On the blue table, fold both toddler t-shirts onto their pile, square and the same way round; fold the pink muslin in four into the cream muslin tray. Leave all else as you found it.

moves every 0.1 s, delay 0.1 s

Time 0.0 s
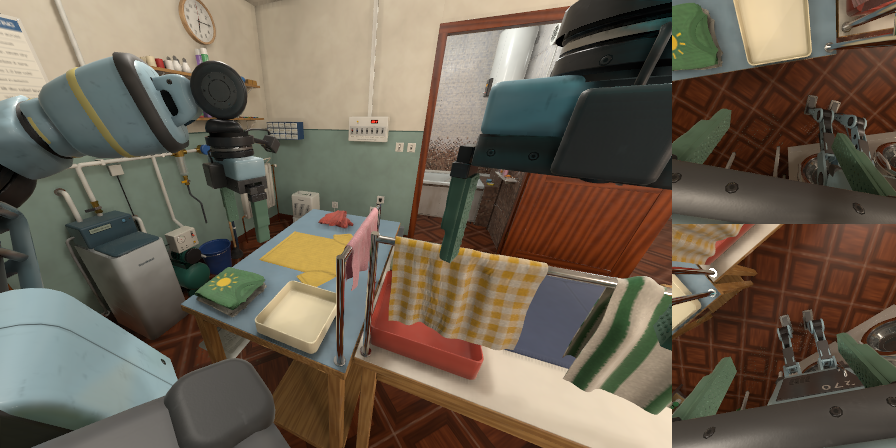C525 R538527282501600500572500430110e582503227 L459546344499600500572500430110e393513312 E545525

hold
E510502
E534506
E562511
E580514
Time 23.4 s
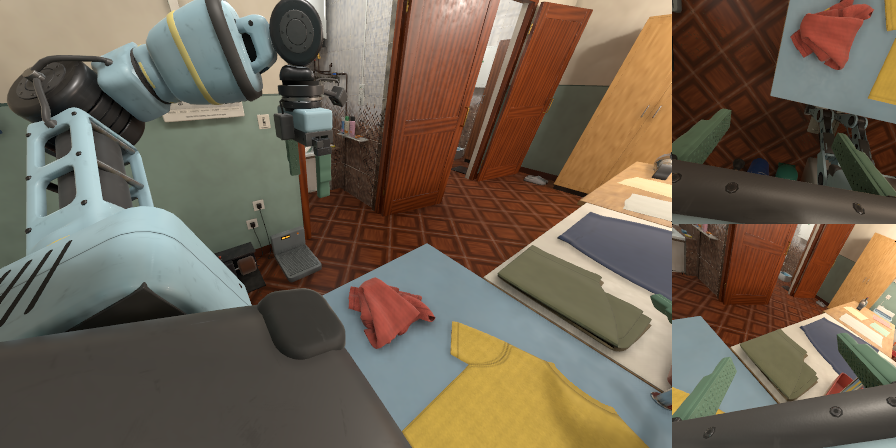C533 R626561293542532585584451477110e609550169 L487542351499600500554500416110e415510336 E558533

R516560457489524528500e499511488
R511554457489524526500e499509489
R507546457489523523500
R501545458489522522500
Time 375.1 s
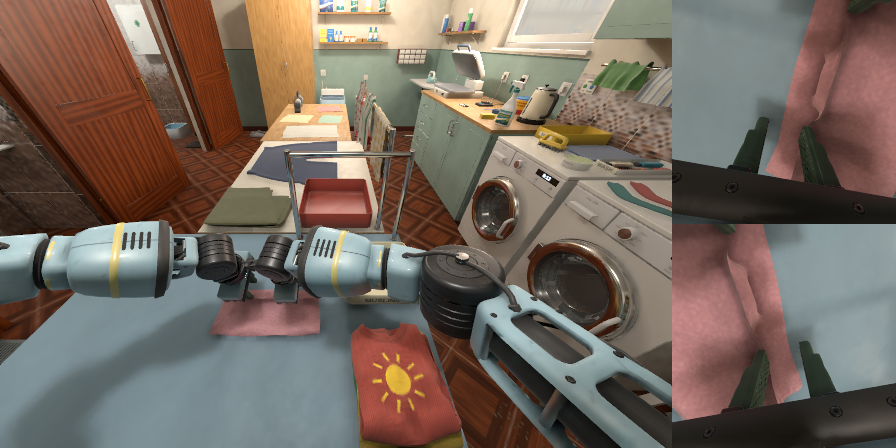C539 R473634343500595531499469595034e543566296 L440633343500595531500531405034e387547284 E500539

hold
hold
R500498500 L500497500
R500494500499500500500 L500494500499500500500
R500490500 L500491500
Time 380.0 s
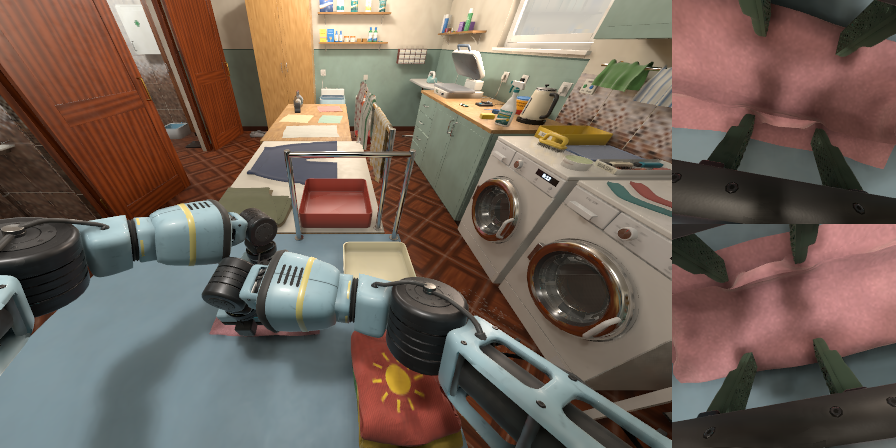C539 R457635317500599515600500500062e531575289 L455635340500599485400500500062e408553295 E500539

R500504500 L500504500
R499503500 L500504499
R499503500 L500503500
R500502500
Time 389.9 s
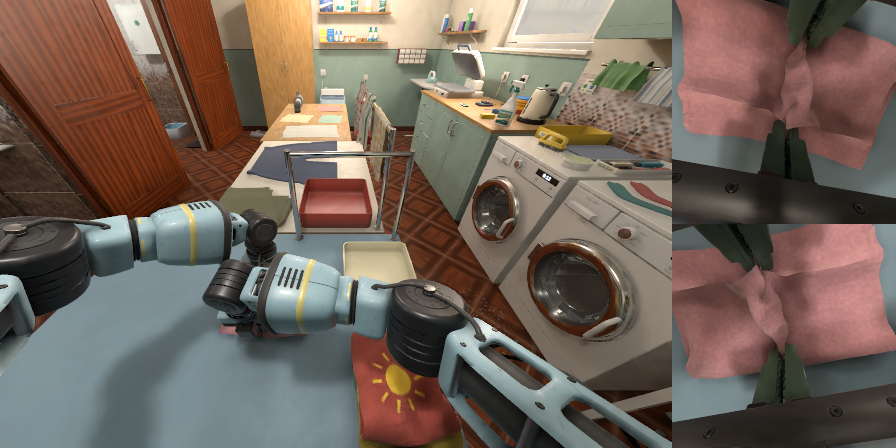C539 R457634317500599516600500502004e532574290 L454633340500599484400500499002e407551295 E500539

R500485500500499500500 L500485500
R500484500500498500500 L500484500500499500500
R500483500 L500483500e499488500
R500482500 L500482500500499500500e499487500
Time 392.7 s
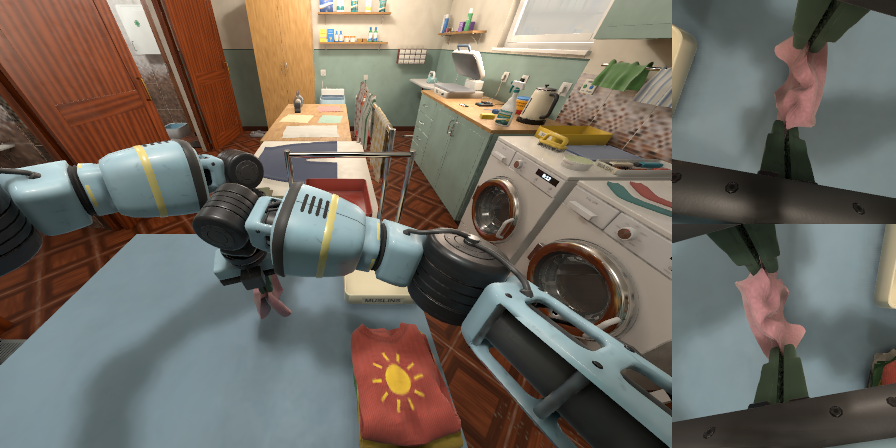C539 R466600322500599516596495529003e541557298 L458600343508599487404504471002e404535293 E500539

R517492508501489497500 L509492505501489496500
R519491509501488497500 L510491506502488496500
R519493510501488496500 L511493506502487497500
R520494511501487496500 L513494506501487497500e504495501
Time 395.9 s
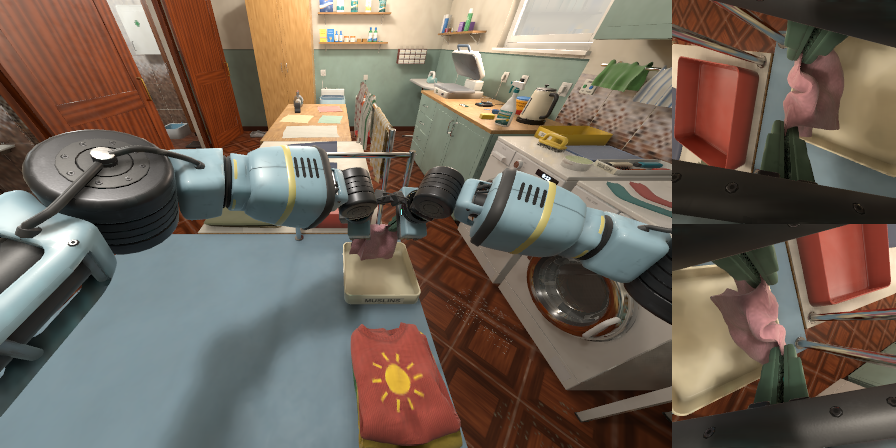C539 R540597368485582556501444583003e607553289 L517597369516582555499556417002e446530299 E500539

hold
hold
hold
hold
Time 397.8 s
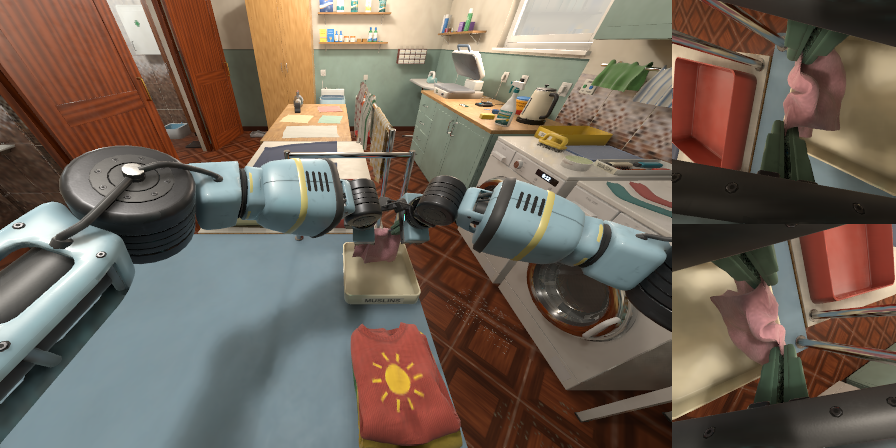C539 R543603370484581556500443582003e609556288 L520603371516581557500558418002e450535300 E500539

R502511513 L502511513
R501509517 L502509517
R501508518 L502507518
R500505516 L501504517
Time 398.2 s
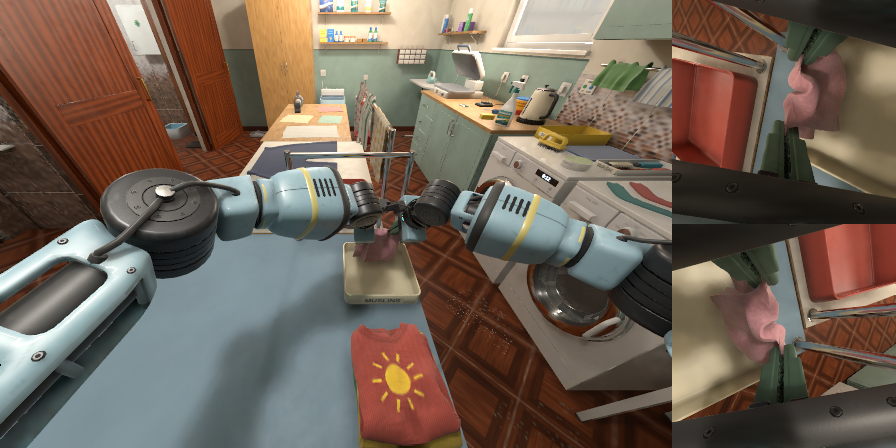C539 R543606376484581556500443582003e606558290 L521607376516581557500557418002e454540300 E500539

R500503515 L500503515
R500501514 L500502514
R500501512 L501501513
R500501509 L501501510
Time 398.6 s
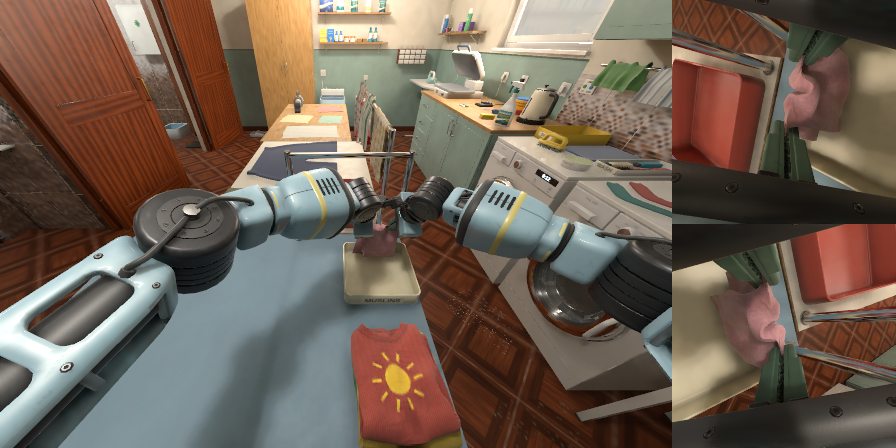C539 R543608382484581556499443582003e601559292 L521608383516581557500557418002e459546299 E500539

R500502506501500500500 L500502506
R499503502 L500503502
R500504499 L500504499
R500505496 L500505496
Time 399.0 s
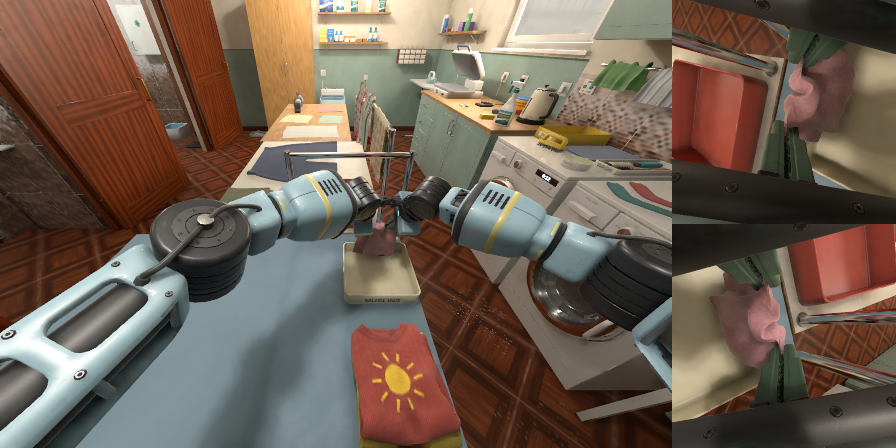C539 R543609384484581557500442582003e600560293 L521609385516581557500557418002e462549298 E500539

R501506494 L500506493e496495503
R500506492e506500498 L499506493
R500507492 L499506492
R500505493 L500506492
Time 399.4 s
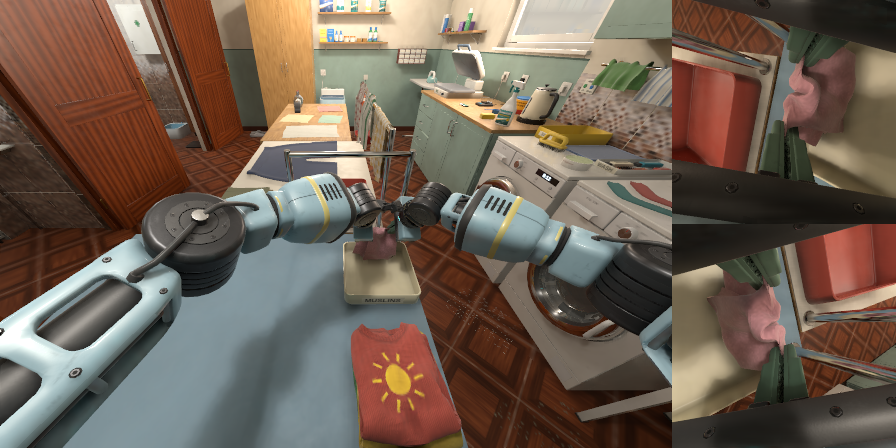C539 R543611381484581557500442582003e602560291 L521611381516581557500558418002e459546299 E500539

R500507492 L500507492
R500507491 L500507491
R500507490 L500506490
R501507489 L500506489
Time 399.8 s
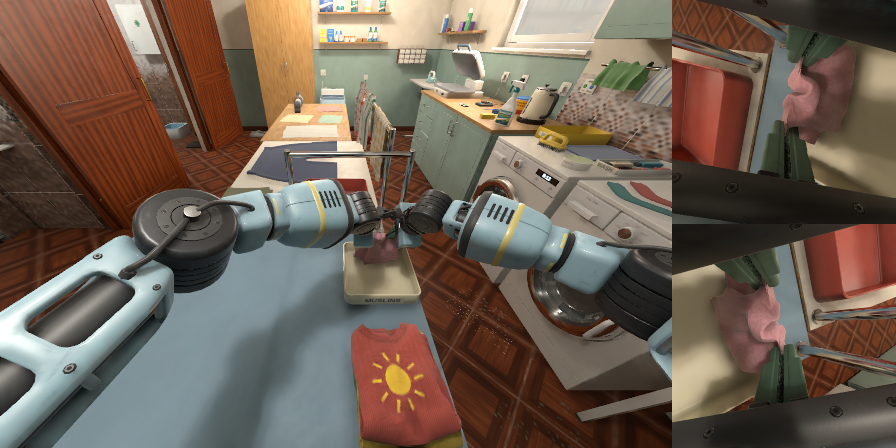C539 R543614377484581557500442582003e604561290 L521614378516581557500558418002e457546299 E500539

R501507489 L500507489
R500507488 L500507488
R500506489 L500507488499500500500
R500504493 L499504493
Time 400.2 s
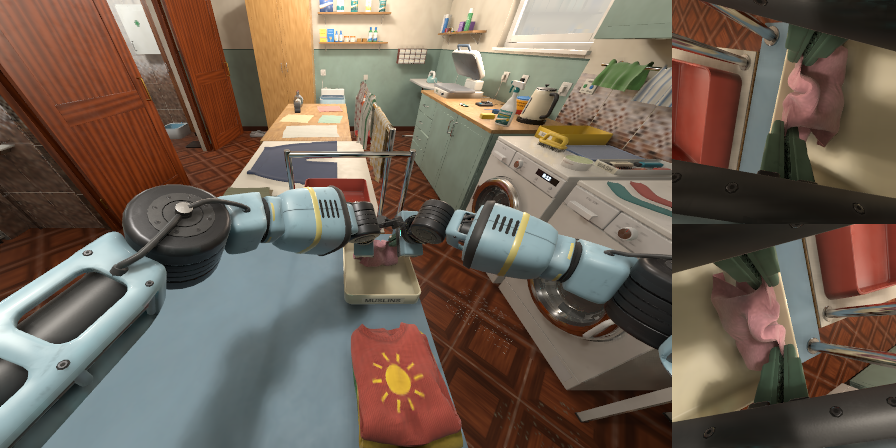C539 R544617372484581557500442582003e607563288 L521617373516581557500557418002e455545300 E500539

hold
L500500500
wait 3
L501500500
hold
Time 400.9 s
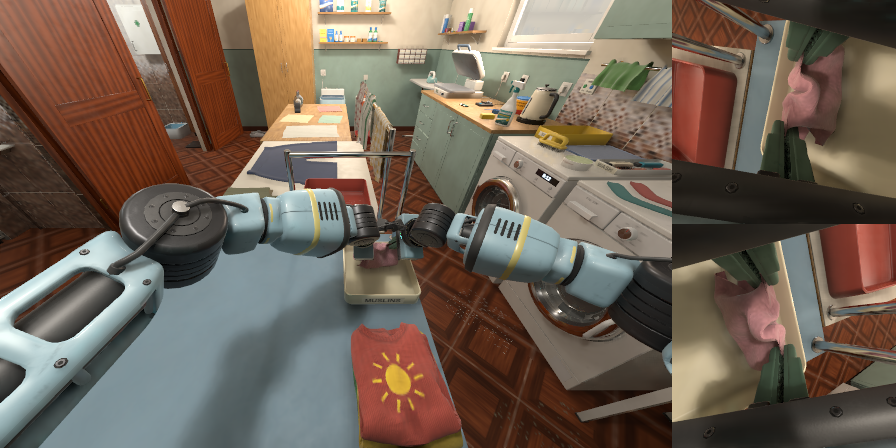C539 R543617371484581557500442582003e607563288 L521617372516581556500557418002e454545300 E500539

L501500500
hold
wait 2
R500502496 L500502496
R500505492 L500505492e500495500
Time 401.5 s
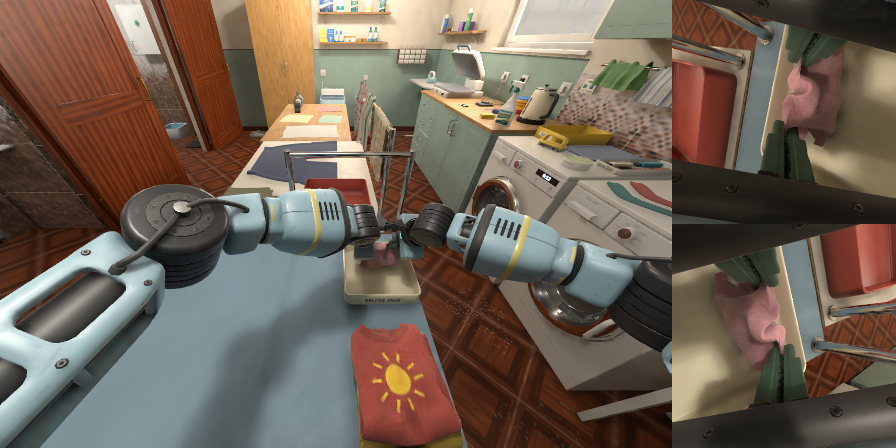C539 R543618371484581557500442582003e607563287 L521618371516581556500557418002e454545300 E500539

R500507490 L500506490
R501506490 L500506490
R501506489 L499507490
R500507489 L499507489
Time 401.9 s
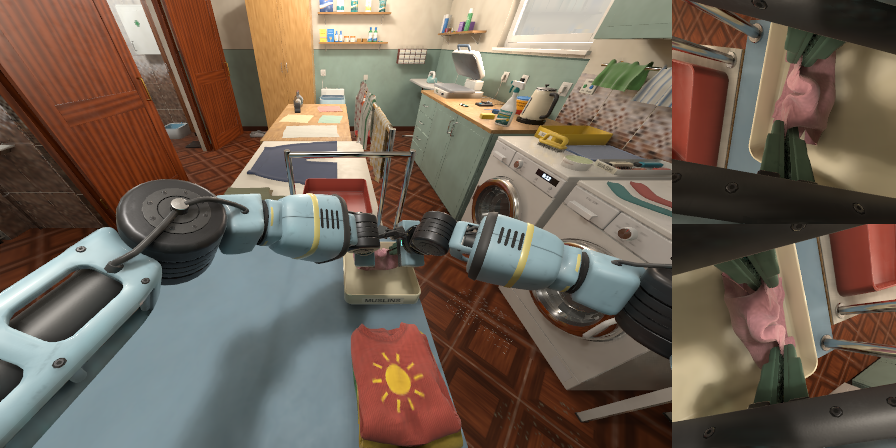C539 R544620366484581557500442582003e610565286 L521620367516581557500557418002e454543300 E500539

R500508489499500500500 L500507488
R500508488 L500507488499500500500
R500507488498500500500 L500507488498500500500
R500508488 L500508488498500500500
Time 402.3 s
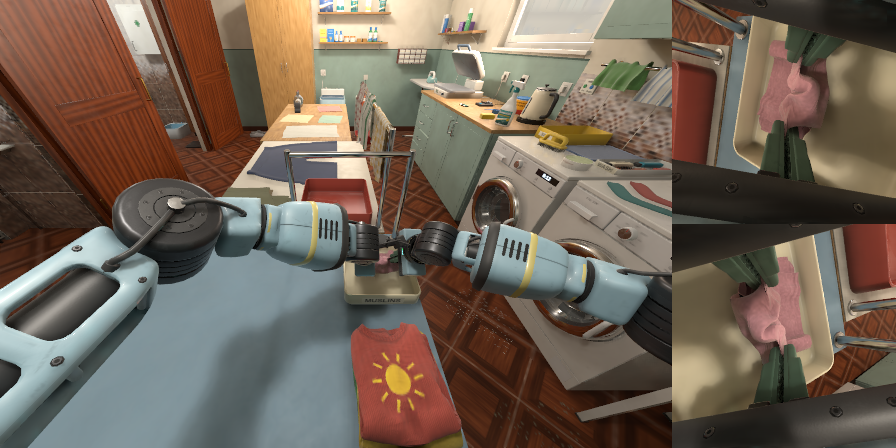C539 R543623362484581556500443582003e611566284 L521623363516581556500557418002e453543300 E500539

R500508488498500500500 L500508488498500500500
R500508488 L500508488
R500506490499500500500e503499498 L500507489498500500500
R501507491498500500500 L500507490
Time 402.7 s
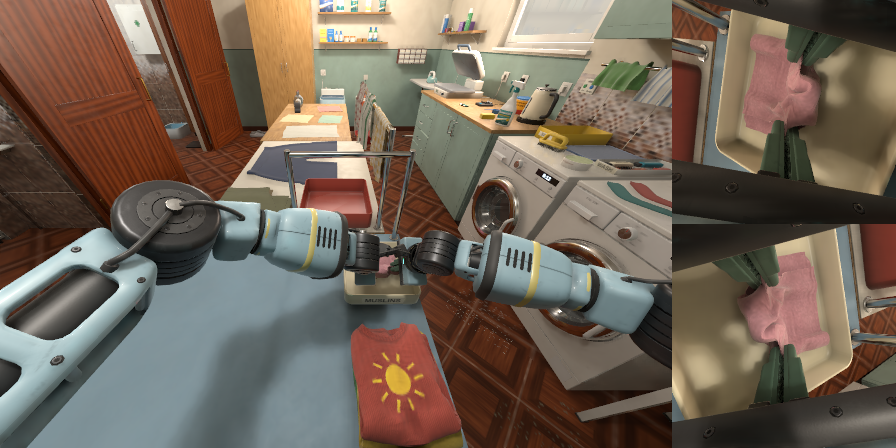C539 R543627356484583554500446584003e613567283 L521627357516583553500554416002e452544300 E500539

R500506491498499500500 L500506491499499500500
R500507491 L500506491498499500500e502499500
R500506492499500500500 L500506492498500500500
R500505493498500500500 L500505493
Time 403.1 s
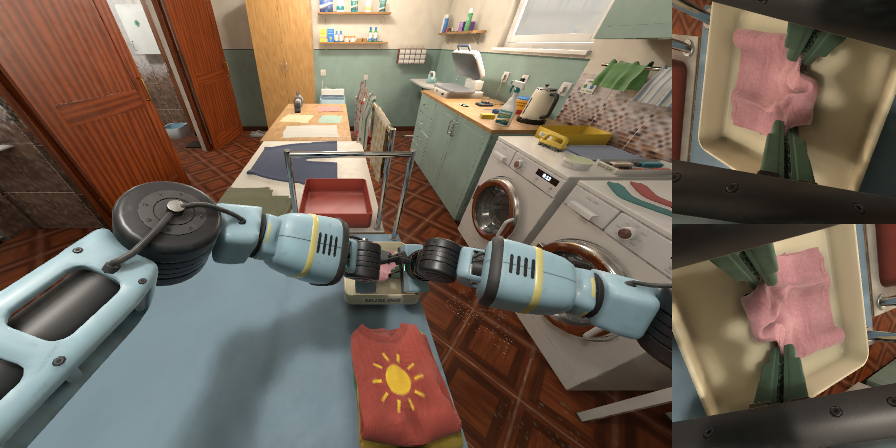C539 R544629353484584552500447585003e614568282 L521629353515584552501552415002e452544300 E500539

R500503496 L500504496499500500500
hold
L500500500
hold
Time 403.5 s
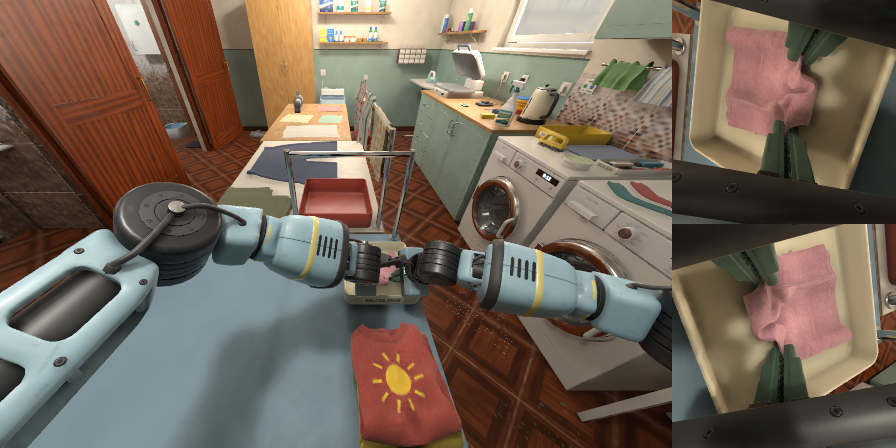C539 R544630352484585551499449586003e614568281 L521630352515585551501551414002e452544300 E500539

hold
R500498502 L500498502
R500495505501500500500 L500495505501500500500
R500491508 L500491508502500500500
R499488510502500500500 L500488510
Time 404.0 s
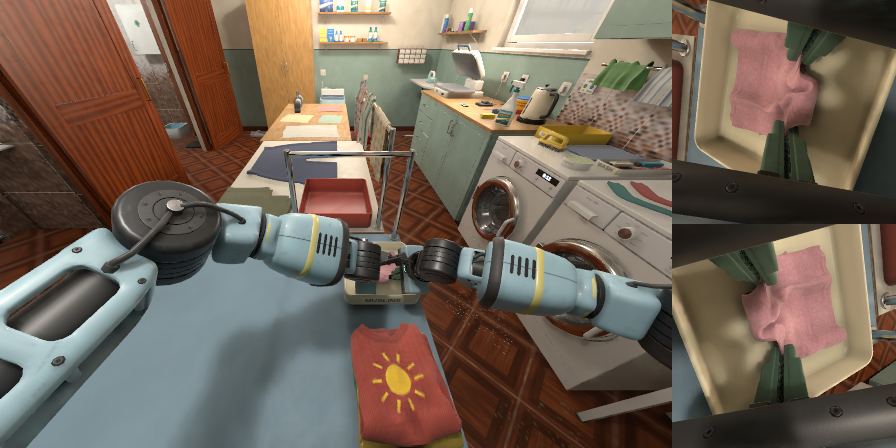C539 R544628353484584551499448585003e614567282 L521628354515584552500553415002e452543300 E500539

R499485511502500500500 L500486511502500500500
R500484511502500500500 L500484512
R500483512502500500500 L500482512502500500500
R500481512502500500500 L500481513502500500500
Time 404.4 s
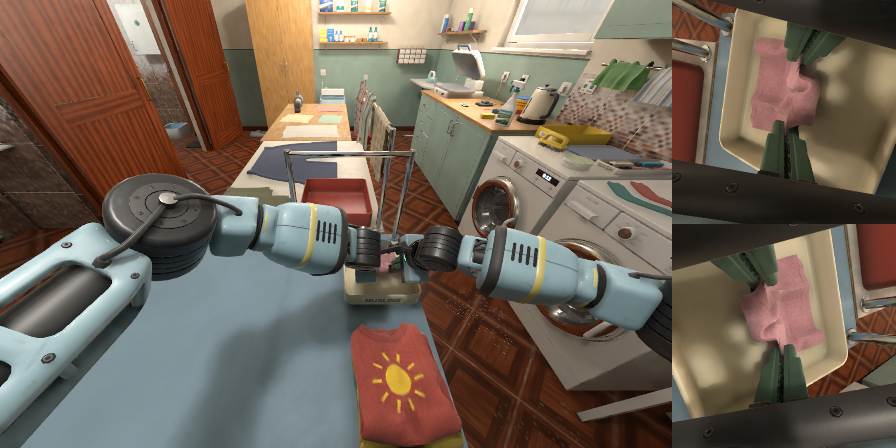C539 R544622358484583554500445584003e613565283 L521621359515583554500554416002e451541300 E500539

R500478513503500500500 L500480513503500500500e501490499
R500477513 L500477513503500500500e501486498
R500477513502500500500 L500476512503500500500
R500477512503500500500 L500477512
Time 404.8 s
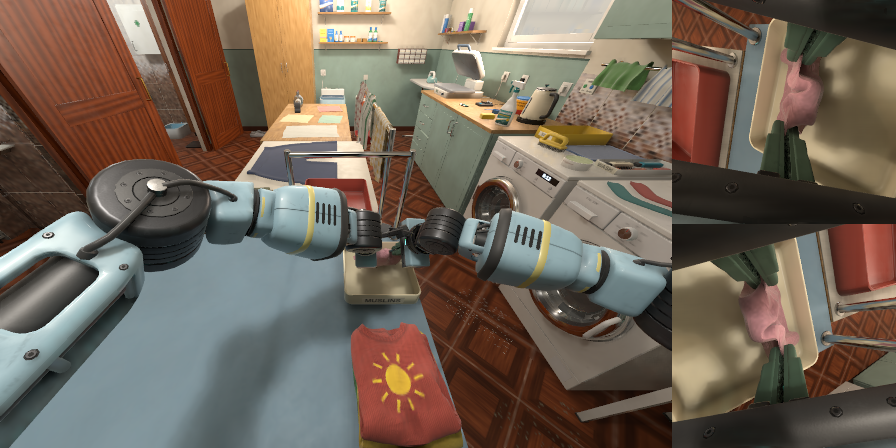C539 R543612364484581557500443582003e612561285 L521612364515581557500558418002e452536300 E500539

R500477511503500500500 L500477512502500500500
R500477510e498487504 L500477510502500500500
R500478508502500500500 L500478509502499500500
R499479508 L500479509502499500500
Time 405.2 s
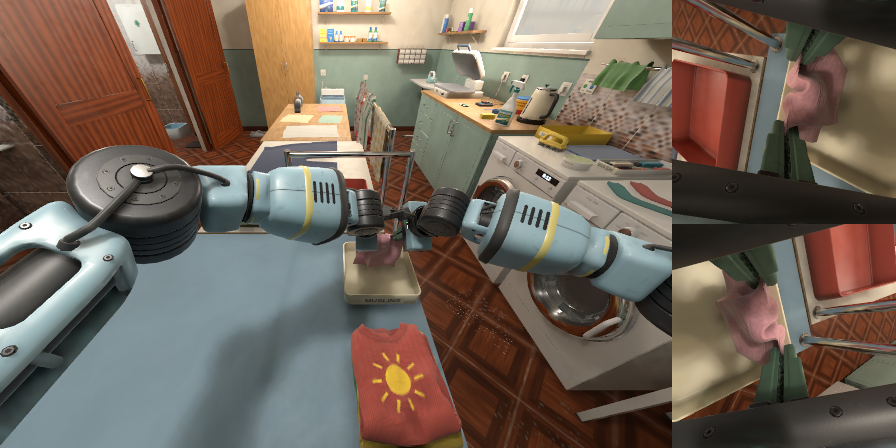C539 R544602368484579559500440580003e611556286 L521602369515579559500560420002e451533299 E500539

R499483509502500500500 L500483509502500500500
R500487511 L500488511502500499500
R500492513502500500500 L500492514502500499500
R499494515502500500500 L500495515502500500500
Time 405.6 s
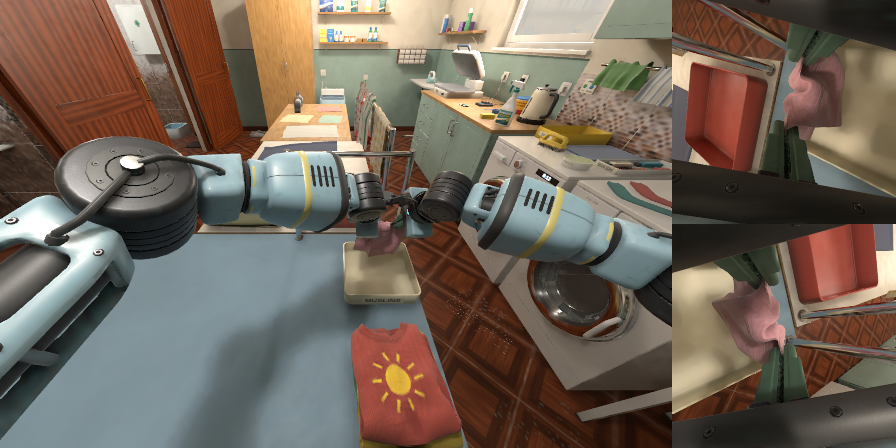C539 R543596373484578561500438579003e609554288 L521596374516578561501562421002e452532299 E500539

R499497518502500500500 L499496517502500500500e507503499
R499497519502500500500 L499497519502500500500
R499499519 L499498519502500500500
R499500518502500500500 L500500518502500500500
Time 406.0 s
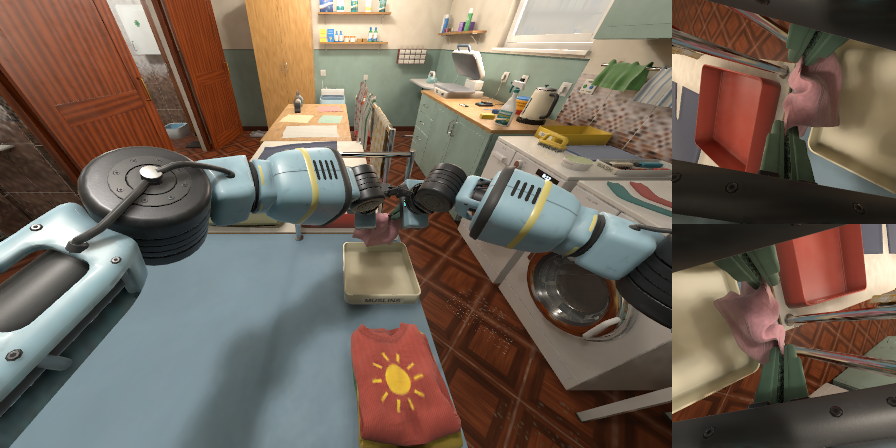C539 R543595381484576563500436577003e605554291 L520595381515576563500564423002e455535299 E500539

R499500517 L500500518502500500500
R499501516 L500501517
R499502516501500500500 L500502516501500500500
R500503515 L500503515
